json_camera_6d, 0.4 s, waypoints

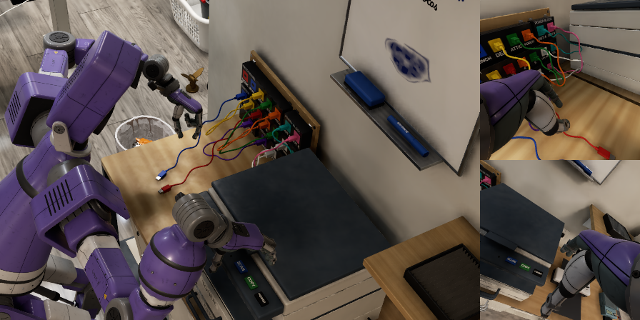R 0 207 1510, -5 70 71, 92 -24 30, 96, tips 15 -12 123, 21 106 124, 4 106 125, -13 107 122. L -158 -77 2200, -6 95 31, -100 -7 1, 14, tips 14 -26 124, 15 -68 125, 6 -43 74, -10 -40 66. Base. Camera 1675, 4 -70 -71
{"right": {"position": [0.000, 0.207, 1.510], "rotation": [-0.383, -0.668, 0.638, 0.923, -0.243, 0.300], "gripper": 0.096, "thumb": [0.015, -0.012, 0.123], "index": [0.021, 0.106, 0.124], "middle": [0.004, 0.106, 0.125], "ring": [-0.013, 0.107, 0.122]}, "left": {"position": [-0.158, -0.077, 2.200], "rotation": [-0.032, 0.310, -0.950, -0.998, -0.070, 0.011], "gripper": 0.014, "thumb": [0.014, -0.026, 0.124], "index": [0.015, -0.068, 0.125], "middle": [0.006, -0.043, 0.074], "ring": [-0.010, -0.040, 0.066]}, "base": [0.000, 0.000, 0.000]}

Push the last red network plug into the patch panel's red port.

{"right": {"position": [0.001, 0.208, 1.510], "rotation": [-0.383, -0.667, 0.639, 0.923, -0.244, 0.299], "gripper": 0.096, "thumb": [0.015, -0.012, 0.123], "index": [0.021, 0.106, 0.124], "middle": [0.004, 0.106, 0.125], "ring": [-0.013, 0.107, 0.122]}, "left": {"position": [-0.171, -0.014, 2.221], "rotation": [-0.419, 0.091, -0.903, -0.846, -0.400, 0.352], "gripper": 0.014, "thumb": [0.015, -0.027, 0.124], "index": [0.015, -0.068, 0.125], "middle": [0.006, -0.043, 0.075], "ring": [-0.010, -0.040, 0.065]}, "base": [0.000, 0.000, -0.001]}
